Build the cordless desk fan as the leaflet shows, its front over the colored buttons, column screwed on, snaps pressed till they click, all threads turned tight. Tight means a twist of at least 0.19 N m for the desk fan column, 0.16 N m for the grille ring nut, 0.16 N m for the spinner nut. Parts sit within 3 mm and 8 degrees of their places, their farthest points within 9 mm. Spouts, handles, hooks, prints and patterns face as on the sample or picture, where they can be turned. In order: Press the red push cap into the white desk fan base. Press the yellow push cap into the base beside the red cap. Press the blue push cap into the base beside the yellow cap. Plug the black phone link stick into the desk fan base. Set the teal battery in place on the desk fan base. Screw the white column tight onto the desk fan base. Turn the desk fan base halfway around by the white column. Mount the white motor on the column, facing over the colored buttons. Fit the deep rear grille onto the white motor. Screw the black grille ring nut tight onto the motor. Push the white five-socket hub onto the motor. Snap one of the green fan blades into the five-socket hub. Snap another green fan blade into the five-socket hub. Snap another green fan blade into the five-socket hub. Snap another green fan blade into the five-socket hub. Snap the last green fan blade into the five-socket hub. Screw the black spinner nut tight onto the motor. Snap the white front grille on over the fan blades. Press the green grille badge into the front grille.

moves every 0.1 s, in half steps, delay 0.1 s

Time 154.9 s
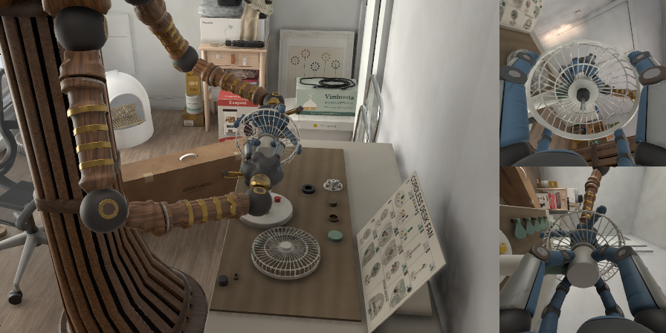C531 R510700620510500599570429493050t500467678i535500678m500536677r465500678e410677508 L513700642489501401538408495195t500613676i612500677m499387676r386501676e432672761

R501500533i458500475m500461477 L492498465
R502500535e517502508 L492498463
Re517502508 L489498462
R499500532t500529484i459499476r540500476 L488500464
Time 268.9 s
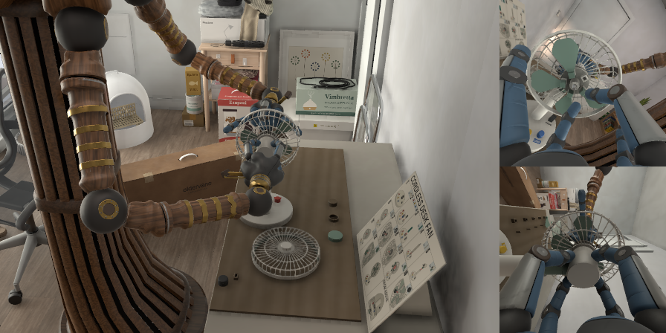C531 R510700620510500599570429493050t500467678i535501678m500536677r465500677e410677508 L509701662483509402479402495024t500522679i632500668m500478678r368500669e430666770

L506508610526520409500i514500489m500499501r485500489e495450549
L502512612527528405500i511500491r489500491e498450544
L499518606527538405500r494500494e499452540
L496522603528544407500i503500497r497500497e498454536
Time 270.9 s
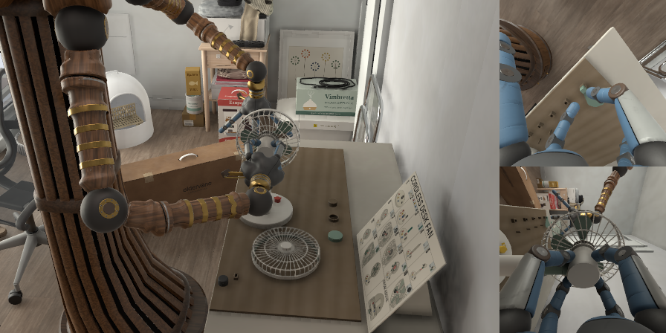C531 R510700620510501599570429493050t500467678i535501678m500536677r465500677e410676508 L504749739500600500510500599026t500523679i646500658m500477679r357500661e427633793

hold
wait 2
Lr497500497
L498504499
L499516498500504500500
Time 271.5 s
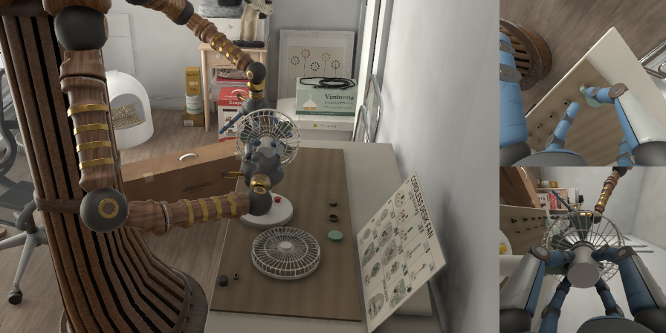C531 R510700620510501599570429493050t500467678i535501678m500536677r465500677e410676508 L504750739500600500510500600026t500523679i646500658m500477679r359500662e427634793

L499530498499506498500r497500497
L500540500499504498500
L498536501r497500497
L498524499500502500500r494500494
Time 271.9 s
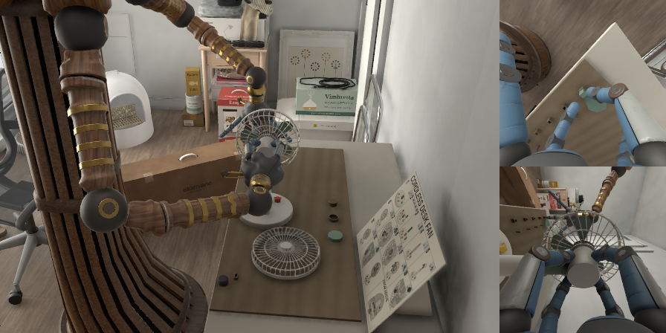C531 R510700620510501599570429493050t500467678i535501678m500536677r465500677e410676508 L504757739500600500513500599026t500523679i646500658m500477679r361500663e428637791

L498510499
L498502499r493500494
hold
Lr497500497
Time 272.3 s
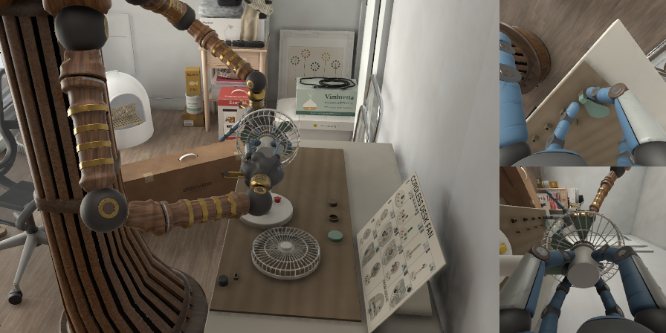C531 R510700620510501599570429493050t500467678i535501678m500536677r465500677e410676508 L504759739500600500514500599026t500523679i646500658m500477679r358500661e428638790

Lr497500497
hold
Lt500498500m500502500
Lt500495500m500504500
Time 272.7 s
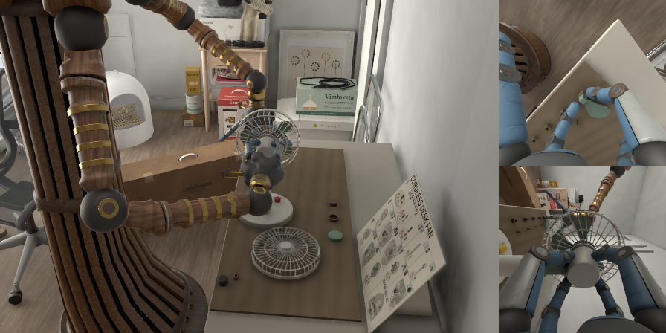C531 R510700620510501599570429493050t500467678i535501678m500536677r465500677e410676508 L504759739500600500514500599026t500523679i646500658m500477679r358500661e428638790

Lm500505500
Ri453501469m499456473r545498472 Lt500495500m500505500
Lt500495500m500505500
Lt500495500m500505500
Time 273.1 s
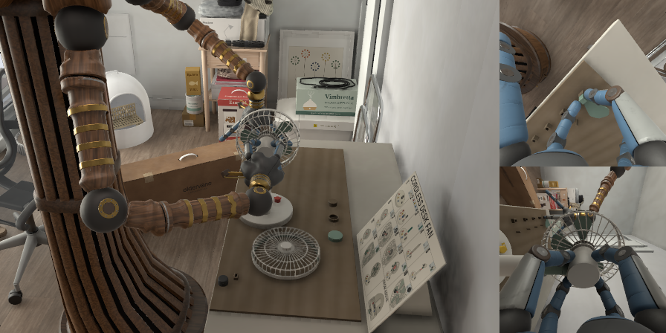C531 R510700620510501599570429493050t500467678i535501678m499537677r465500677e410676508 L504759739500600500514500599014t500516679i646500658m500483679r357500661e428638790

Lt500495500m500505500
Lt500495497m500508496r497500498
Lt500486491i496500503m500521486r501500500
Lt500480486i492500507m500530478r505500504
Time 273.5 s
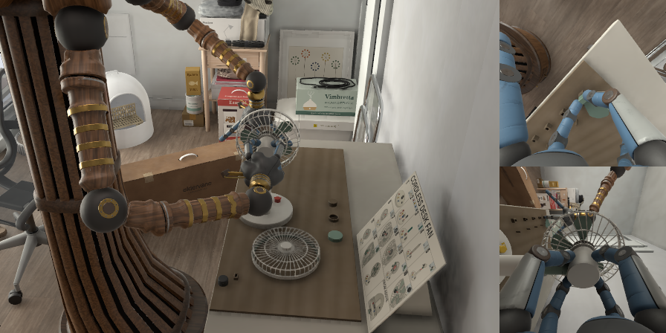C531 R510700620510501599570429493050t500467678i535501678m499537677r465500678e410676508 L504759740500600500514500599008t500513678i645500658m500486679r357500660e428638790

Lt500483488i492500507m500525482r508500506
L499490498t500481487i492500506m500527481r508500506
L499480498t500480487i492500506m500529480r508500506
L498462499498492501500t500477485i492500505m500532477r508500505
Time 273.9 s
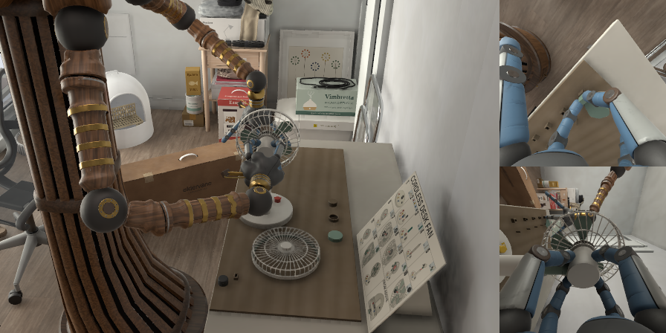C531 R510700620510501599570429493050t500467678i535501678m499537677r465500678e410676508 L505757740500600500514500599006t500513678i635500667m500487678r366500667e428637791

L499444496494480502500i492500505m500533476r508500505
L504428491481450507500i492500505r508500505
L508416483471422514500i492500505r508500505
L509418474468408526500i493500504m500532476r509500505
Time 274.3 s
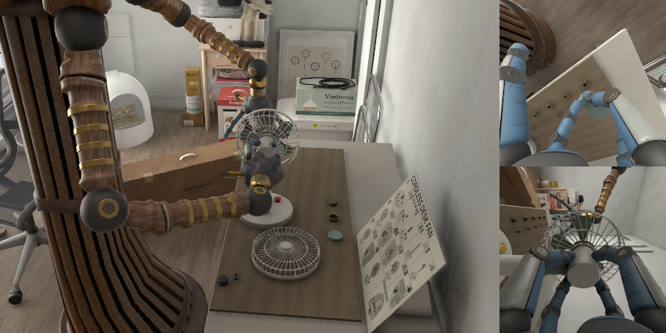C531 R510700620510501599570429493050t500467678i535501678m499537677r465500678e410676508 L505743737497599487478512597006t500513678i626500673m500487678r375500673e421636792

L512426468468406534500
R498500499 L514436461470406542500e508530483
L515442456472408547500i497500501m500532477r503500501e518524484
L514446453476412555500
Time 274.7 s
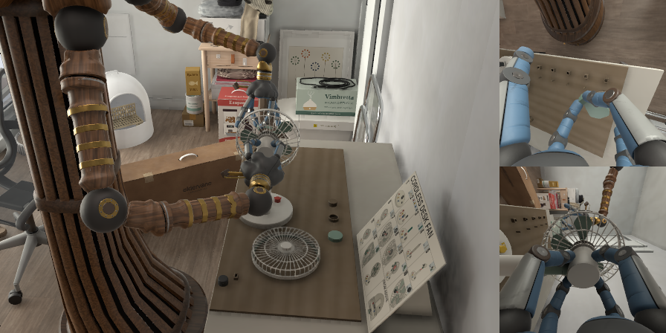C531 R510700620510501599570429493050t500467678i535501678m499537678r465500678e410676508 L508728729488591460417513555006t500513678i621500675m500487678r382500676e420642790

Ri453499469m500456473 L512448453478416560500t500478485i497500501r503500501
L512450447479418564500i497500501
L511454445482422568500e527518484
L508456442483426573500e527514486
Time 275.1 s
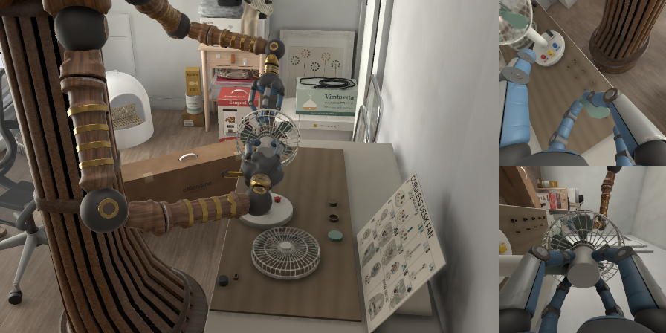C531 R510700620510501599570429493050t500467678i535501678m499537678r465501678e410676508 L511716716479573435407465491006t500513678i616500677m500487678r384500677e425647786

L508458440484430577500e523516485
L507460436485434579500e520518482
L504462434484438583500e514520482
L503466431485442587500e512520482
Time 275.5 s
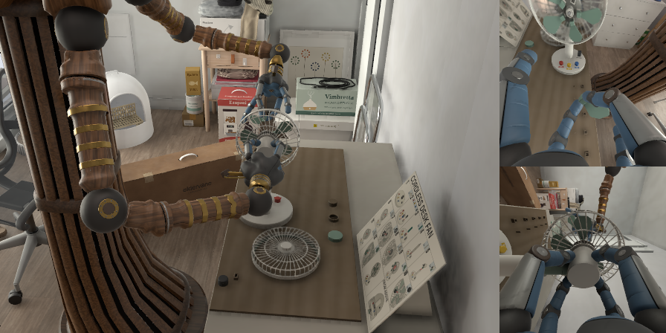C531 R510700620510501599570429493050t500467678i535501678m499537678r465500678e410676508 L513707704477554419449422463006t500513678i616500677m500487678r384500677e428650783

L503466429484448590500e510522483
L501468423484452592500e507522481
L500470419483458594500e505524480
L498472413482464597500e508526477
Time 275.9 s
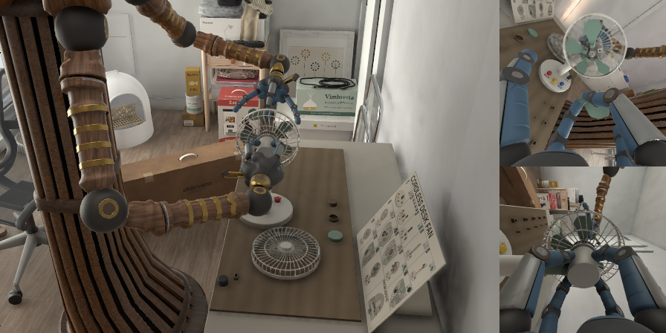C531 R510700620510500599570429493050t500467678i535501678m500537678r465501678e410676508 L514699684481525405535411470006t500513678i616500677m500487678r384500677e430654780

L497476407480470599500e510528476
L495480400481478601500e517526472
L493484396484484598500
L491490401492492573500
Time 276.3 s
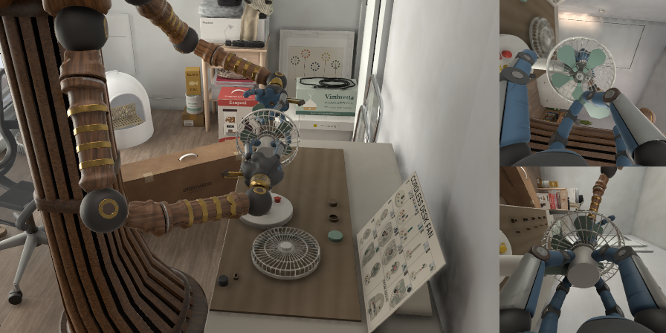C531 R510700620510500599570429493050t500467678i535501678m499537677r465500678e410676508 L514694666486502401586450486006t500513678i616500677m500487678r384500677e433659774

L487494416499496542500
L490498443501498518500
L493500467
L496500485
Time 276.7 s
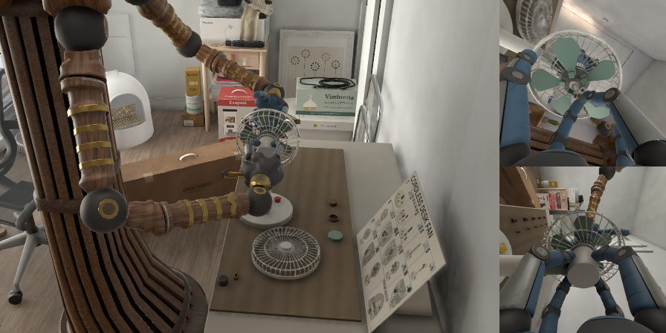C531 R510700620510500599570429493050t500467678i535501678m500537677r465501678e410676508 L512694652487499401594469488006t500513678i616500677m500487678r384500677e435661772

hold
Rt500533481i453500468
hold
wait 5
L496498493
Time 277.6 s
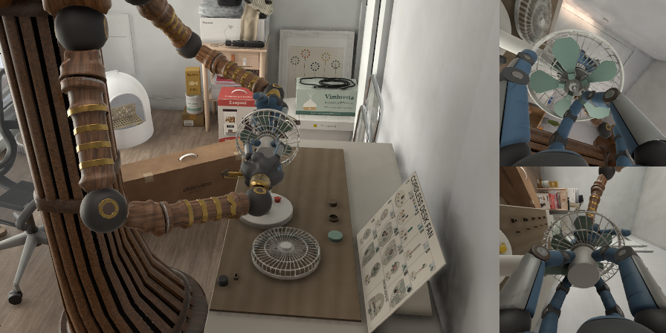C531 R510700620510500599570429493050t500467678i535501678m499537678r465501678e410676508 L512694652487499401594468488006t500513678i616500677m500487678r384500677e435661771

L496498487498500501500
L496500480
L496500480498500501500
L495498483
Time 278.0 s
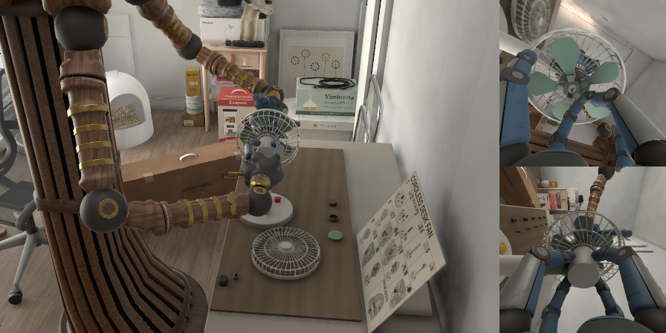C531 R510700620510500599570429493050t500467678i535501678m499537678r465501678e410676508 L512694648487498401594469488006t500513678i616500677m500487678r384500677e436663770

L497498488
hold
hold
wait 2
R498498507 L496498487
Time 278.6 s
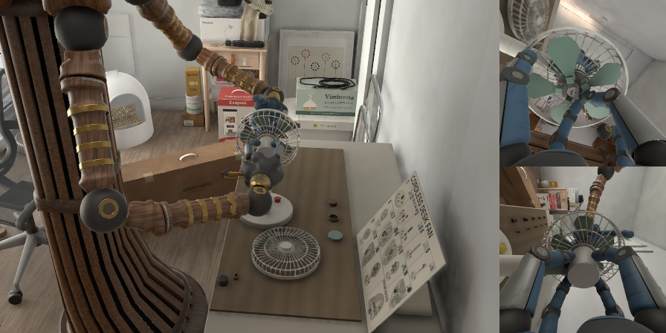C531 R510700620510500599570429493050t500467678i535501678m499537678r465501678e410676508 L512694647487498401594469489006t500513678i616500677m500487678r384500677e436663769

R500498515 L495498474
R500498521 L494500471
R498500530i454498470m501456472r545500471 L491500467t500478485i499500500m501533476
R499500534 L491500467t500477485m501534475
